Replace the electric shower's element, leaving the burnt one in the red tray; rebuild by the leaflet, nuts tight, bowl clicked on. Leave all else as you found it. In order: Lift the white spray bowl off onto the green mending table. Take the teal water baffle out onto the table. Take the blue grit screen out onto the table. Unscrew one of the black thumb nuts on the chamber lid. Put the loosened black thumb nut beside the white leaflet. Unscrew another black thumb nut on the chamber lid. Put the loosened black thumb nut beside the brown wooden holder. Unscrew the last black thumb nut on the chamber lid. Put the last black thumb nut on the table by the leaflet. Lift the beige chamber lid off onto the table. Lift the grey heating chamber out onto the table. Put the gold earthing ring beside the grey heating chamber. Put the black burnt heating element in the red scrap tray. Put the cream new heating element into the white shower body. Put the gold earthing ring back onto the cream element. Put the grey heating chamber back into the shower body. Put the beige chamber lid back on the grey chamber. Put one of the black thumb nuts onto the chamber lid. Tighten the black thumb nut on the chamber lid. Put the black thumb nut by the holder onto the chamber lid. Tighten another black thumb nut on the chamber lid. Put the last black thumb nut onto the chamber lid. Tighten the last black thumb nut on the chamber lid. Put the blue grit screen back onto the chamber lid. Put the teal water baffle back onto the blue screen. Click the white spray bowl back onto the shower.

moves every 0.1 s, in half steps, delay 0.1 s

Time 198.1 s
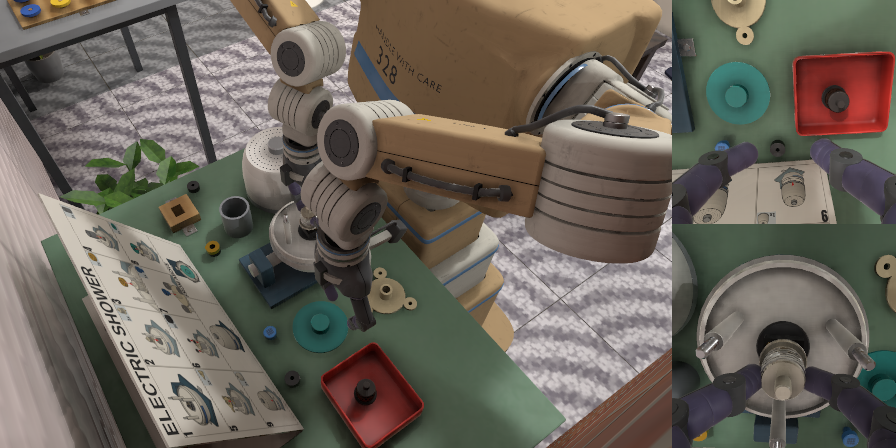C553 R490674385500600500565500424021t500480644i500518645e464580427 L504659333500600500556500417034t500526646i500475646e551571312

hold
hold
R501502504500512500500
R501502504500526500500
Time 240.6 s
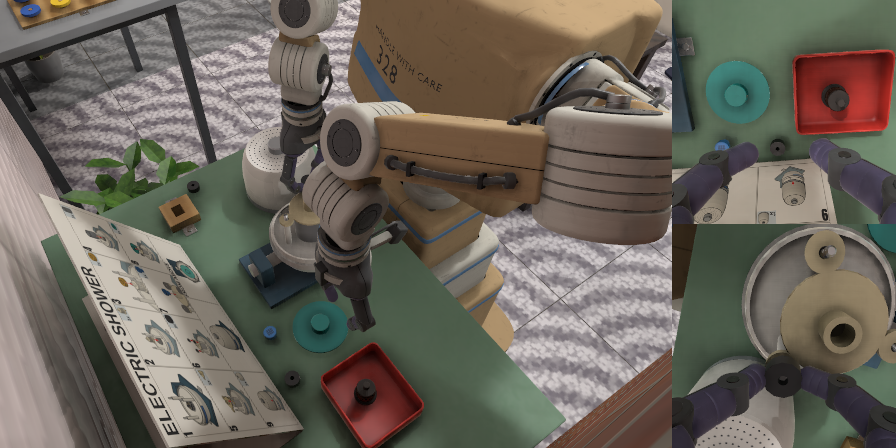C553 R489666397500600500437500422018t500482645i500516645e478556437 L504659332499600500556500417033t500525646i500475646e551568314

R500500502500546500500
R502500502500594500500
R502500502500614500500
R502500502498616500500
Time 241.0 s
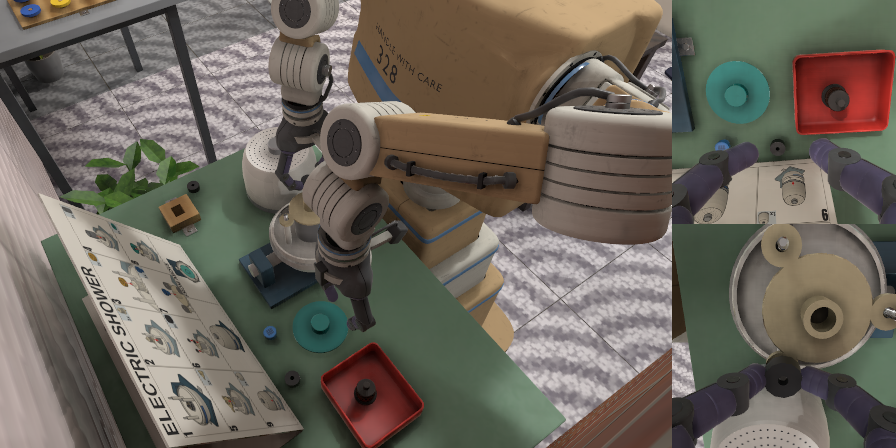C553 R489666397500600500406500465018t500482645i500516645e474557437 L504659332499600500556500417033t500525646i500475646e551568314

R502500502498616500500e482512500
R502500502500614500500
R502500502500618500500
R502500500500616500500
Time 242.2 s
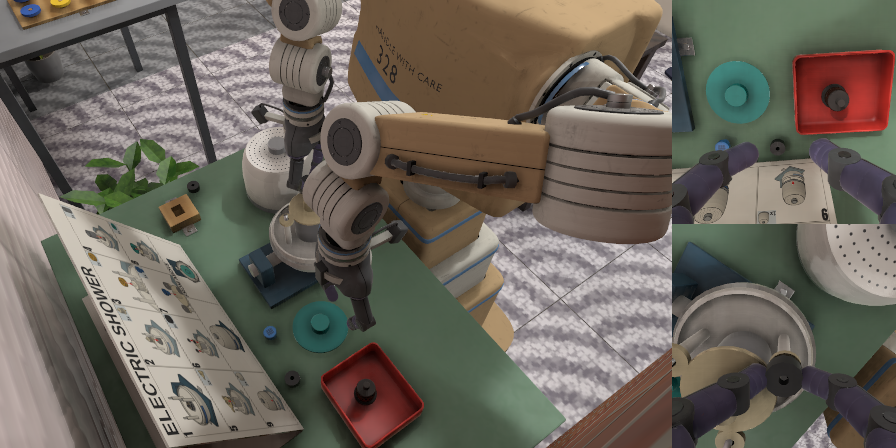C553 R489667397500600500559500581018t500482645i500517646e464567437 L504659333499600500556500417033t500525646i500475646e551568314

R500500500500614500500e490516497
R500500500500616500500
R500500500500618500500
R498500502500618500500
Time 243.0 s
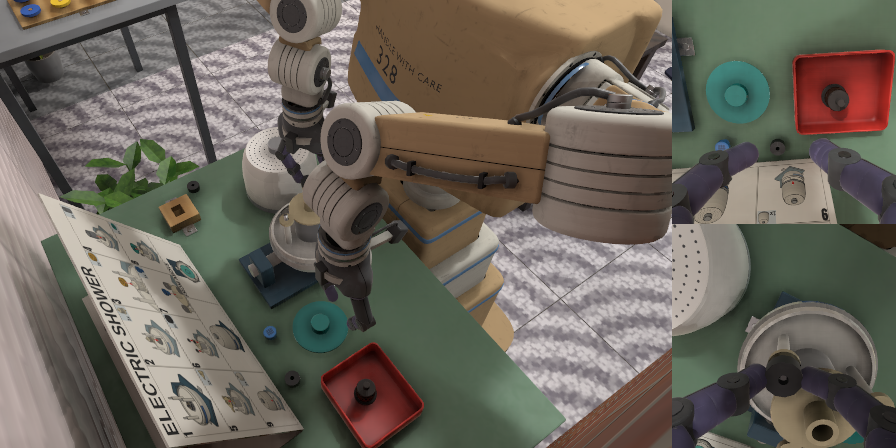C553 R489667396500600500573500431018t500482645i500516646e459573436 L504659332499600500556500417033t500525646i500475646e551568314

R500500502498568500500
hold
R500500502500506500500
hold
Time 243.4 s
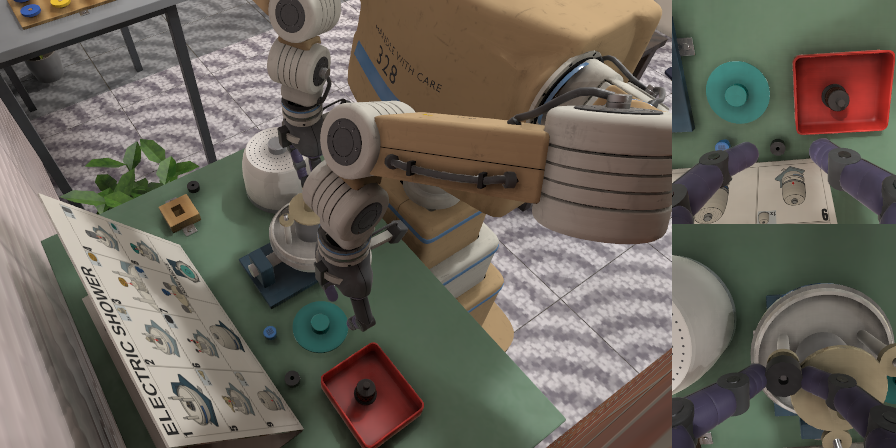C553 R489667397500600499549499413018t500482645i500516646e458575436 L504659333499600500556500417033t500525646i500475646e551568314

Rt500508497i500487495
R502500502t500503499i500496499
Rt500499500i500501500
Rt500497500i500503500
R501500504500492500500i500503500e504494500
R501494504500452500500
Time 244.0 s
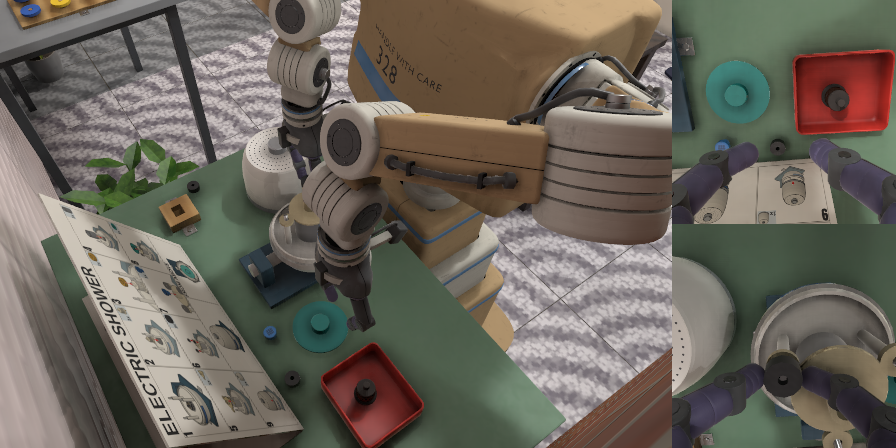C553 R489667397500600500551500414023t500479645i500519646e459575436 L504659332499600500556500417033t500525646i500475646e551568314

R502490502500410500500
R502492502500390500500i500502500
R502496502500388500500t500499500e510482503
R500496502498386500500t500499501i500502501
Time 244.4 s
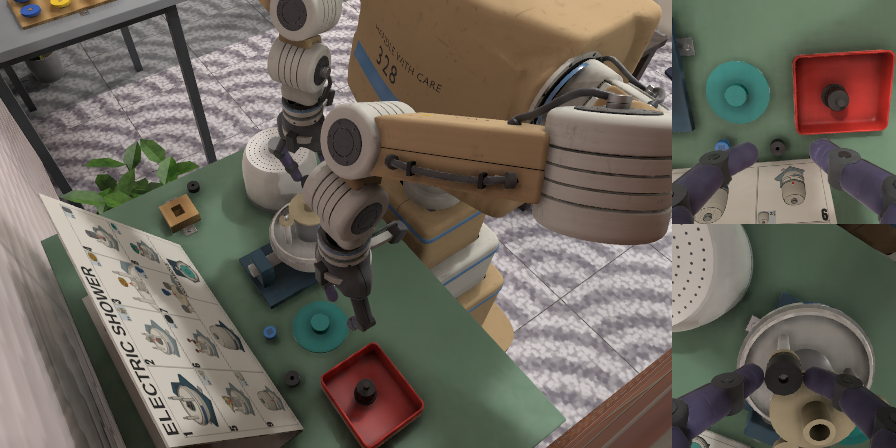C553 R489666397500600500592500460025t500479645i500521646e460572436 L504659332499600500556500417033t500525646i500475646e551568314

R500496504498384502500t500498501
R500496504500388502500
R502498502500388500500i500501500e514484500
R502498502500384500500
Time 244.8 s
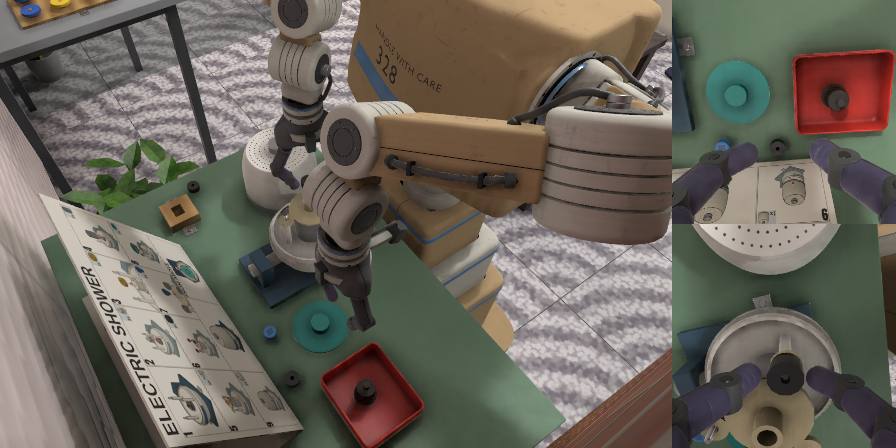C553 R489666397500600500591500542029t500477646i500522647e462569437 L504659332499600500556500417033t500525646i500475646e551568314

R502498502500386500500
R502496502500388500500
R500496504500384500500
R500498504498386500500e518482502
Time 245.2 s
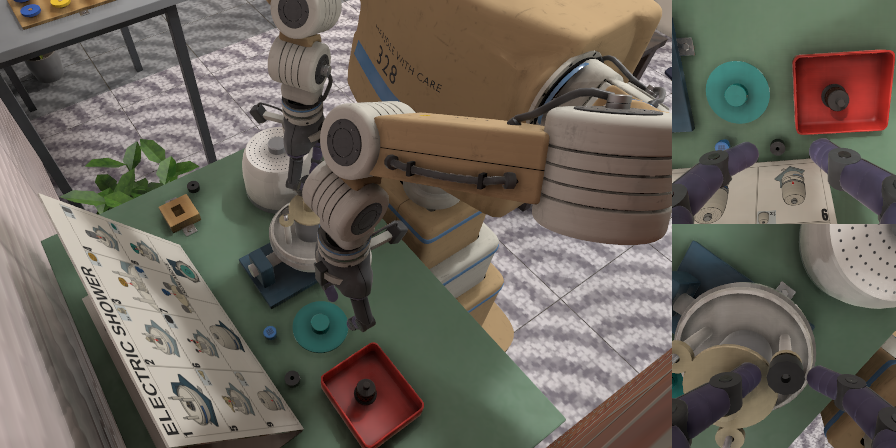C553 R489666396500600500527500596030t500477646i500523646e465565437 L504659332499600500556500417033t500525646i500475646e551568314

R500498502498386500500
R502496502500388502500
R502496502500386502500
R502498502500386500500
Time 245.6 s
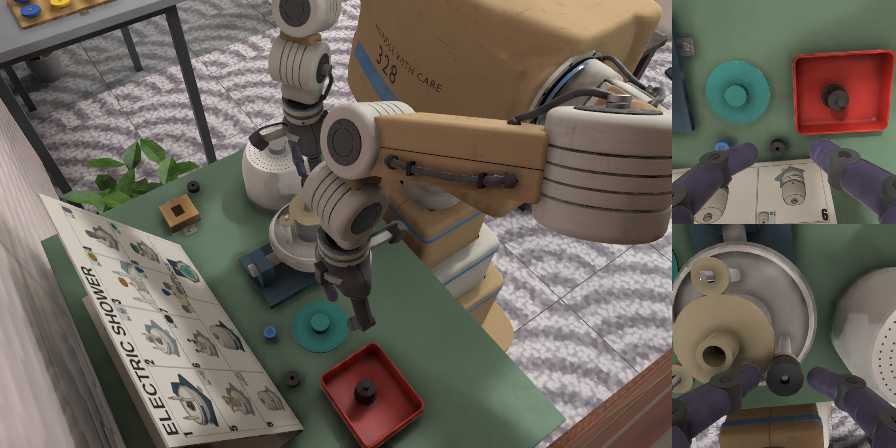C553 R489666397500600500438500578030t500477646i500523646e470561437 L504659332499600500556500417033t500525646i500475646e551568314

R500498504500386500500
R500498504500386500500e516486502
R502496502500386500500
R502496502500386500500
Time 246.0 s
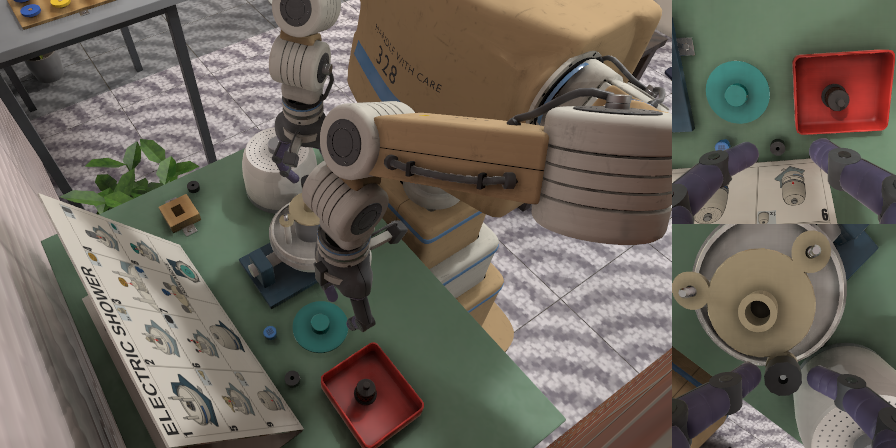C553 R489666397500600500400500505030t500477646i500523646e473558437 L504659332499600500556500417033t500525646i500475646e551568314

R500498502500386500500
R500502502500386500500e516492498
R500504502500392500500
R502502502500434498500
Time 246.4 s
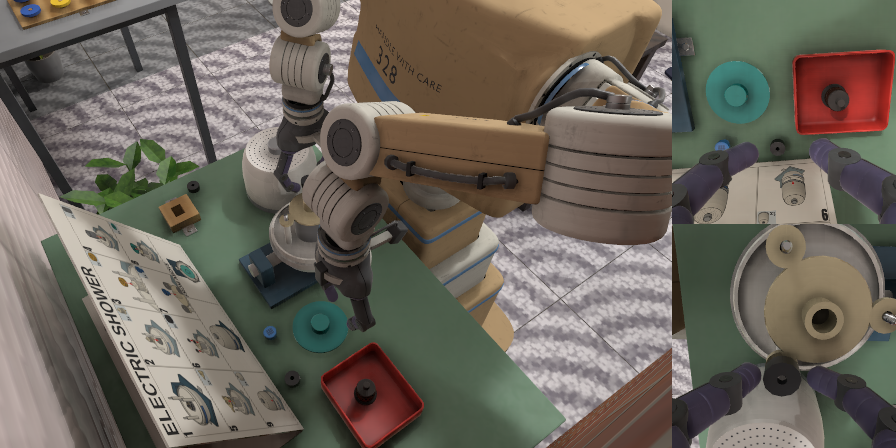C553 R489666397499600500429500429030t500477646i500523646e477556437 L504659332499600500556500417033t500525646i500475646e551568314

hold
hold
R500498504498500500500
hold
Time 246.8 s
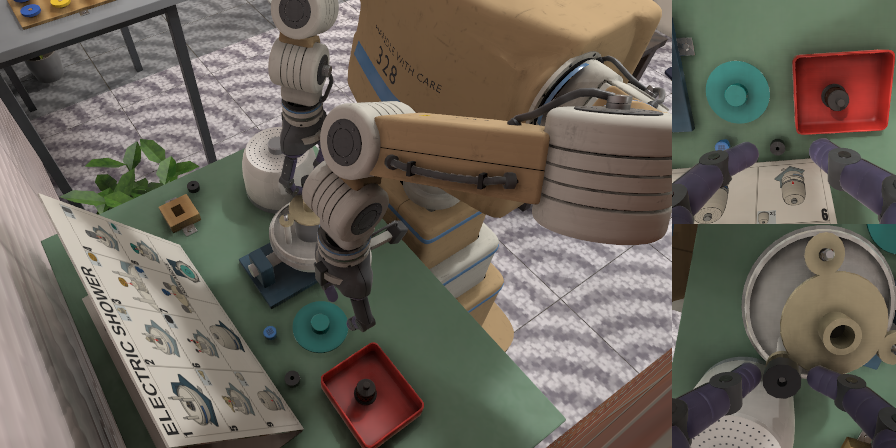C553 R489666396500600500437500422030t500477646i500523646e477556437 L504659332499600500556500417033t500525646i500475646e551568314

hold
Rt500505500i500495500
hold
Rt500505500
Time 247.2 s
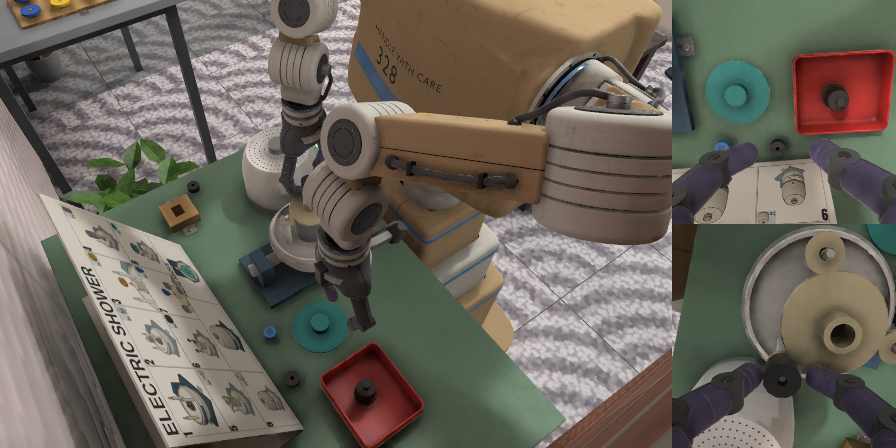C553 R489666397500600499437500422026t500479646i500521646e477556437 L504659332499600500556500417033t500525646i500475646e551568314

Rt500499500i500495500
Rt500502499i500499499
Rt500507497i500492497
R502498502t500513495i500486494
Rt500515495i500482493
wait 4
R500496502500508500500
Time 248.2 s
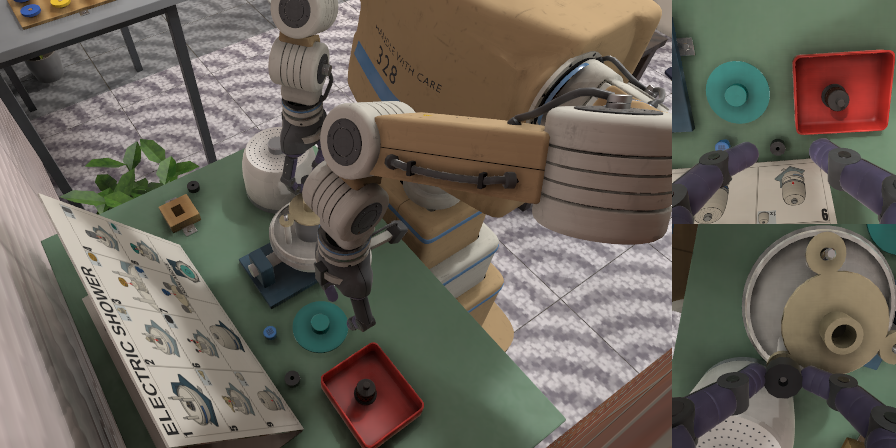C553 R489666397500600500437500422020t500481646i500517646e477556437 L504659333499600500556500417033t500525646i500475646e551568314

R500496502500548500500
R502498502500590500500e490508497
R500498502500608500500
R500496502500614500500
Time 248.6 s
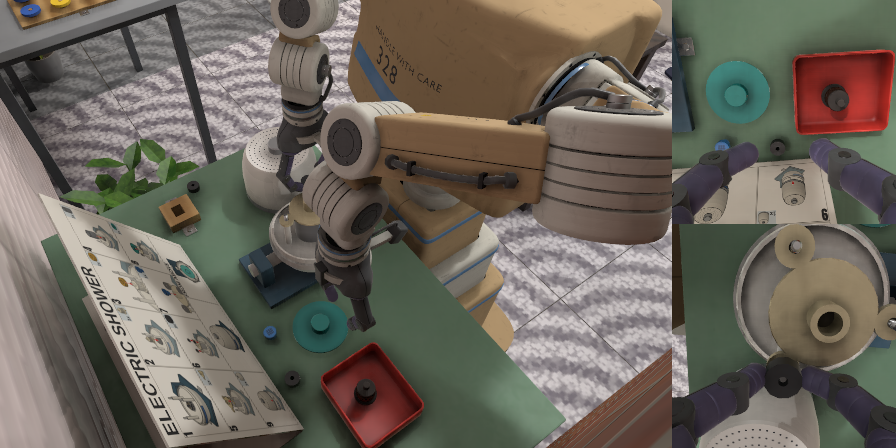C553 R489667397500600500415500447019t500481646i500517646e476557437 L504659332499600500556500417033t500525646i500475646e551568314

R500496502500614500500
R502498502500614500500
R502498502500616500500e486512498
R502496502500614500500
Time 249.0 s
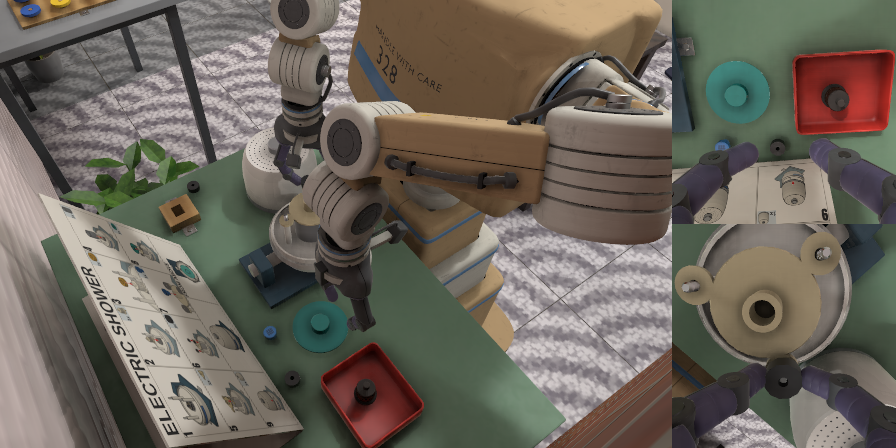C553 R489667397500600500404500529019t500482646i500517646e471560437 L504659332499600500556500417033t500525646i500475646e551568314

R502498502500614500500
R500498502500614500500
R500498502500614500500
R500498502500616500500e488514499
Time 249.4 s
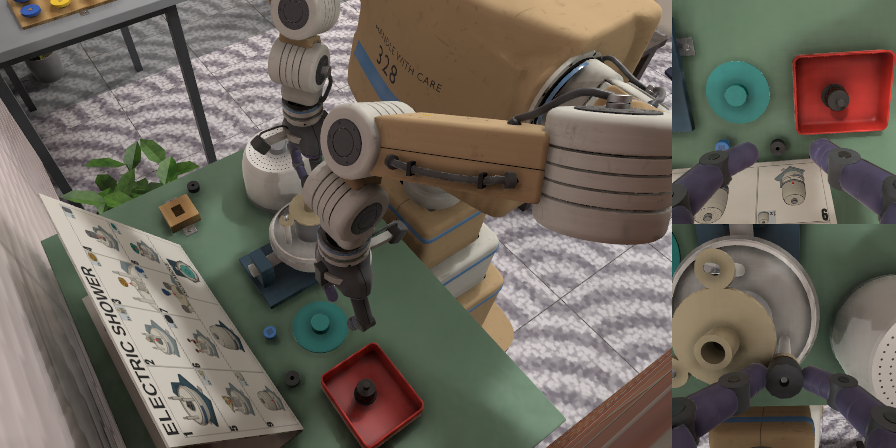C553 R489667397500600500458500591019t500482646i500518646e468563437 L504659332499600500556500417033t500525646i500475646e551568314

R502498502500616500500
R502498502500614500500
R500498502500614500500
R500498502500614500500e488514497
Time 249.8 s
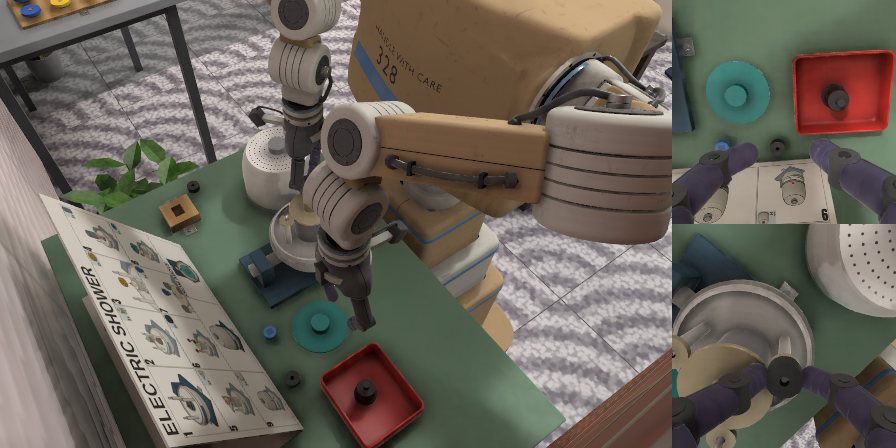C553 R489667397500600500541500591019t500482646i500518646e465566437 L504659332499600500556500417033t500525646i500475646e551568314

R502498502500616500500
R502498502500614500500
R502498502500614500500
R500498500500612500500e490514499
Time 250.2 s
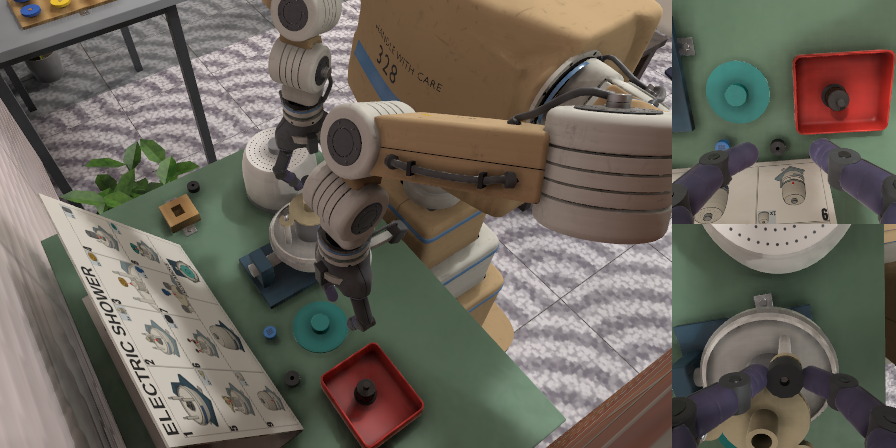C553 R489667397500600500598500519019t500483646i500518646e461570436 L504659332499600500556500417033t500525646i500475646e551568314

R500498500500614500500
R502498502500614500500
R500498500498614500500
R500498500498606500500e492512499
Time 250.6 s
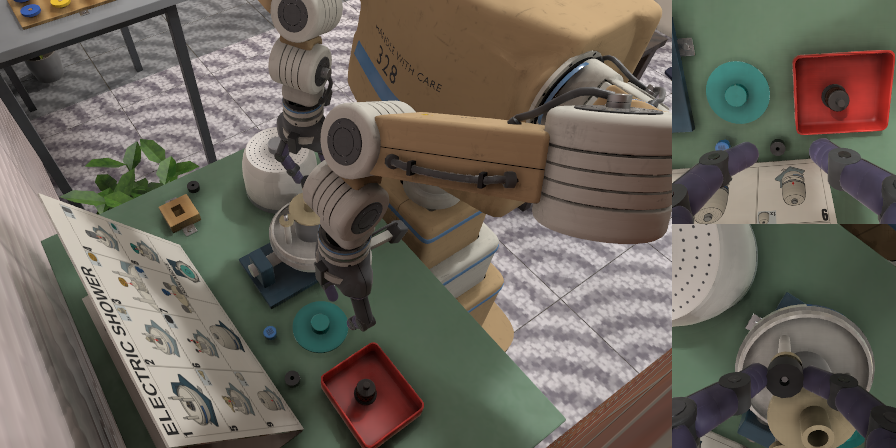C553 R489667397500600500579500439019t500482646i500518646e459574436 L504659333499600500556500417033t500525646i500475646e551568314

R502498502500566500500
R502498502500526500500
hold
hold
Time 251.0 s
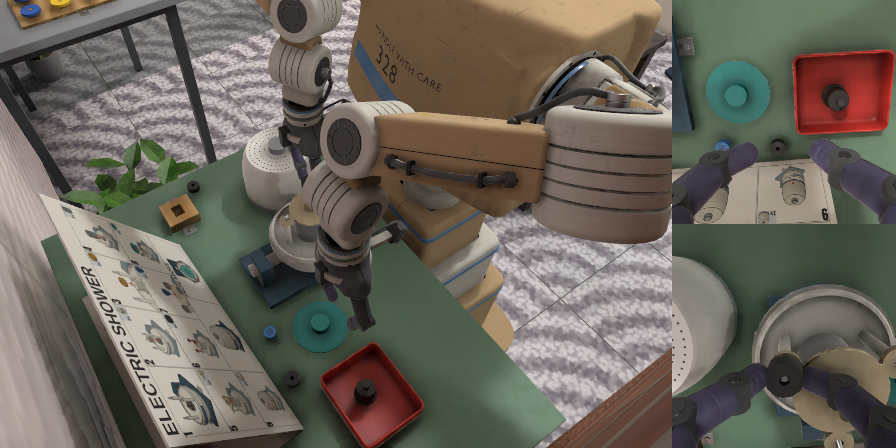C553 R489667397500600500548500413018t500482646i500517646e459574436 L504659332499600500556500417033t500525646i500475646e551568314

Rt500509497i500486495
Rt500503499i500495499
Rt500499500i500501500
Rt500497500i500503500
Rt500497500i500504500
hold
Rt500498500
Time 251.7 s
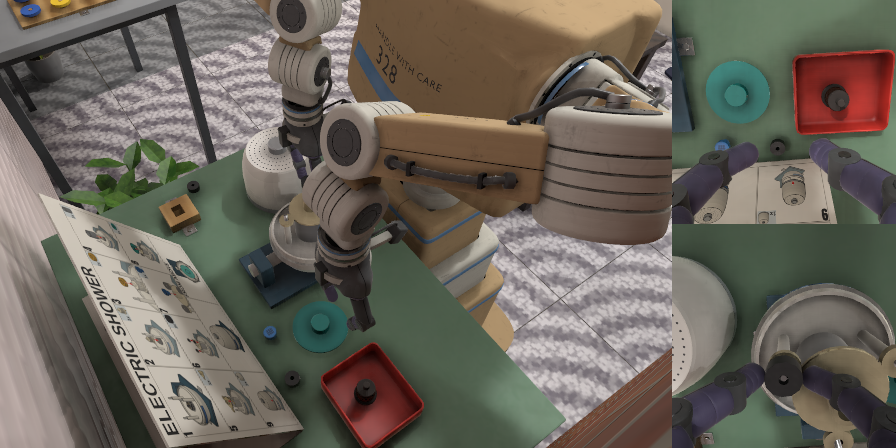C553 R489667397500600500549500413025t500479646i500520646e459574436 L504659332499600500556500417033t500525646i500475646e551568314

hold
Ri500501500
Rt500499500
R500496502500492500500
R500492502500454500500
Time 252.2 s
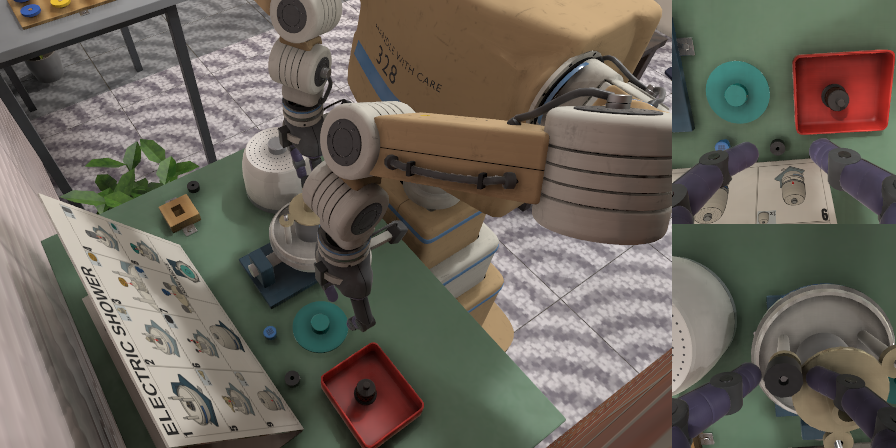C553 R489667397500600500551500414029t500477646i500523646e459574436 L504659332499600500556500417033t500525646i500475646e551568314

R502490502500412500500
R502492502500390500500
R502496502500388500500e512482503
R500498502500386500500
